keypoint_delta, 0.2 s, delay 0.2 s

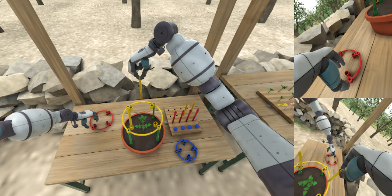R -39 387 545, 0 100 -1, -97 0 25, 0, tips 21 46 153, 24 71 154, 9 55 80. L -452 841 533, 0 100 1, -52 1 -85, 61, tips 22 -17 153, 34 -98 155, 9 -98 154. Head 3 46. Camera 909, 0 72 70, 100 0 0

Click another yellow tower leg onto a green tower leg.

R431514462499501500499501500t501507498i501493498m500500500 L500500500498499496503499504t500500500i500500500
